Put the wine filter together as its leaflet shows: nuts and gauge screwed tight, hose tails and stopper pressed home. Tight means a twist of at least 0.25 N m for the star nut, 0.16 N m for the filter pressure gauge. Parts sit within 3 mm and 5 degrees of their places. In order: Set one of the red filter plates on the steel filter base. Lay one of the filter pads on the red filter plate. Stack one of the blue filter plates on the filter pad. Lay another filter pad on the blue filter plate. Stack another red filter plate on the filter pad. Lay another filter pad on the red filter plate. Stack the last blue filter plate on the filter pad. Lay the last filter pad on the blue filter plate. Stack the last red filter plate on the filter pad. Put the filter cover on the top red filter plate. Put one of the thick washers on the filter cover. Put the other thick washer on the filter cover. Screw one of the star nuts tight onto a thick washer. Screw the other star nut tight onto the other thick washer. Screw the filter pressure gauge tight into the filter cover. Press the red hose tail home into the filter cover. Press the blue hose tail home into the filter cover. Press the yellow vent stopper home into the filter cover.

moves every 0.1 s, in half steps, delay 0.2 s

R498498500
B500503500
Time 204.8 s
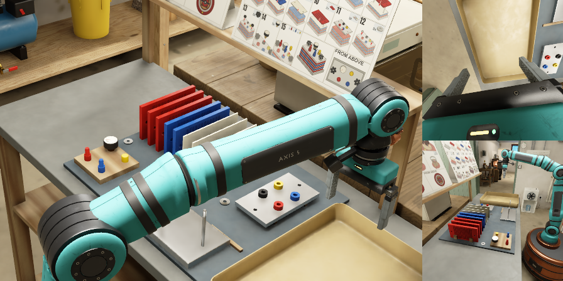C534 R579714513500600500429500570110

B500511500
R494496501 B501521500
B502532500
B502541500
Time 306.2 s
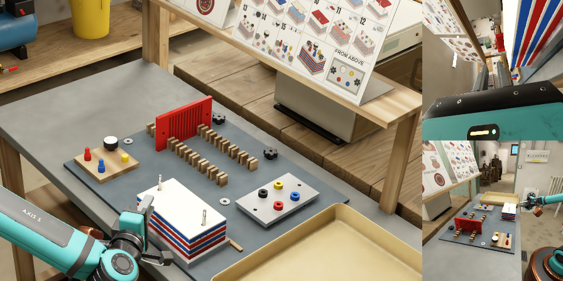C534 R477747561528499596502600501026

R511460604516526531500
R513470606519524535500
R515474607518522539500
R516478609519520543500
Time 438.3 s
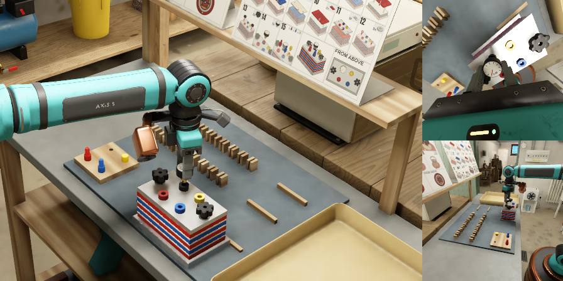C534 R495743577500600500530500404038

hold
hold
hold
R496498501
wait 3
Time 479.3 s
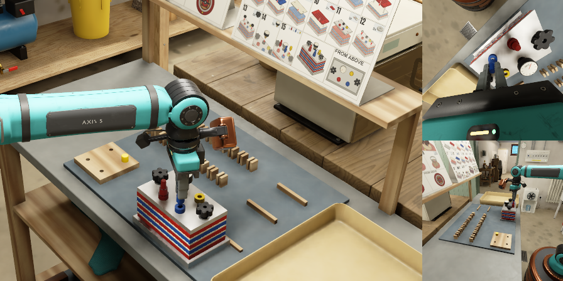C534 R494744557500600500474500597011

R498508498
R498514498
R498518500
R498520500
R498524500
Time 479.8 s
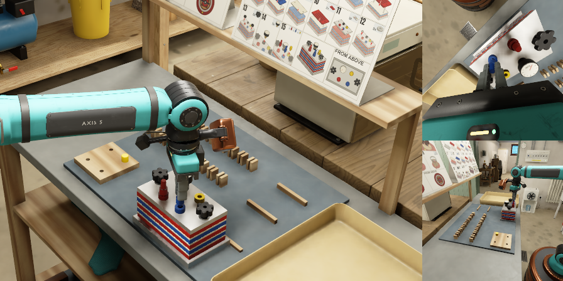C534 R494746557500600500474500597011

R498522498
R498520498
R498522498
hold
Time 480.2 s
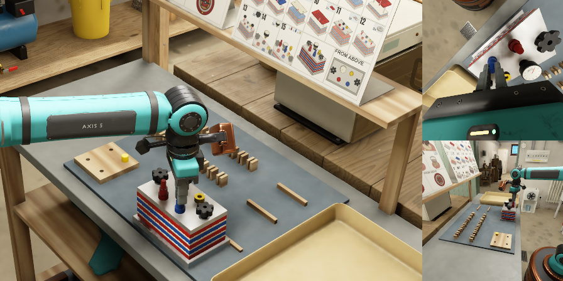C534 R494748557501600500474500597011

hold
R498516498
R498510498
R498504498
R498498498
hold
R498498498500500500516
hold
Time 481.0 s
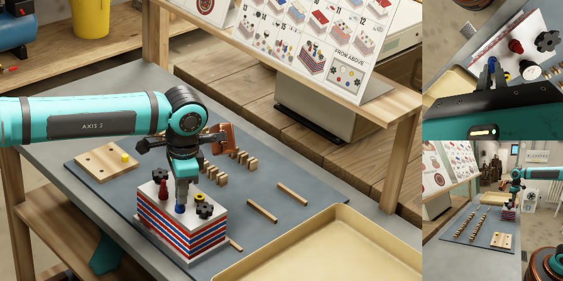C534 R494748557500600500474500597011

hold
hold
R498494498
R498478498
R496458501
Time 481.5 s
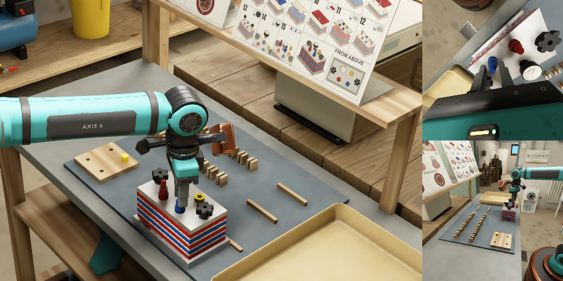C534 R494748557500600500474500597027

R495428507503498493500
R494408520506496487500
R482408540507492482500
R468422565509486482506
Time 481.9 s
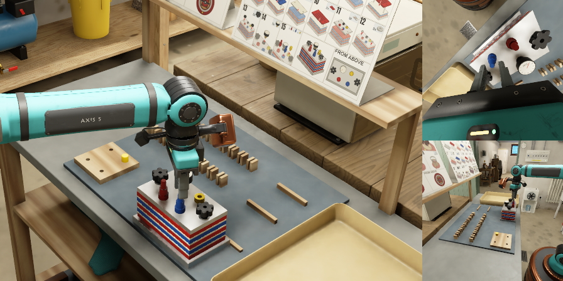C534 R494738558503600501473500596027

R454452597507480484500
R442478618508474488500
R434504629507472493500
R432522632505472497500
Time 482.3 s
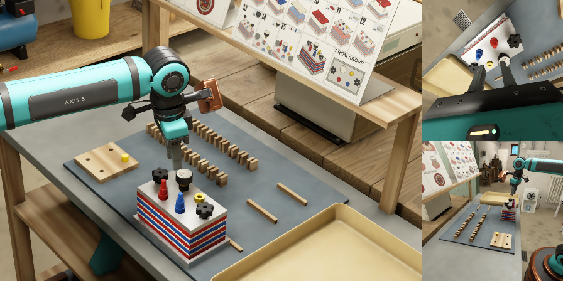C534 R487728572512599506463499593033

R430540632504472499500
R432550630502474502500
R431560626501474504500
R432568622499476504500
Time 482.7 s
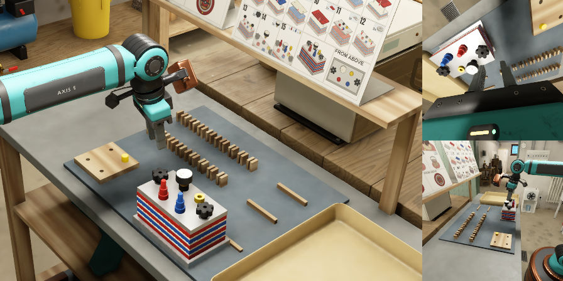C534 R476734595513599510448498586033

R436576619497476507500
R437582614495478507500
R440592610493480507500
R443598601494482509500
